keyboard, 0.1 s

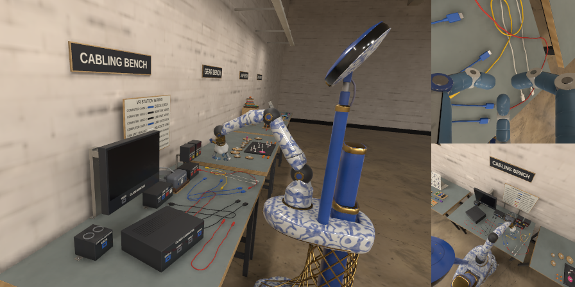R 75 521 1673, 13 84 53, 94 -28 20, 24, tips 0 -20 133, 18 10 133, -17 10 132. Base. Camera 702, 1 24 97, 100 -6 0

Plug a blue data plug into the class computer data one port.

> f11 s1
